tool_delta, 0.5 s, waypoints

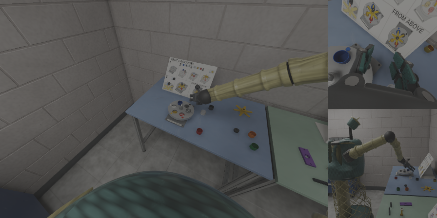R 241 561 669, 1 67 74, 100 1 -2, 54. Camera 1465, 0 71 70, 100 0 0

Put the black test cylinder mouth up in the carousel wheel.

R484646514483498514500
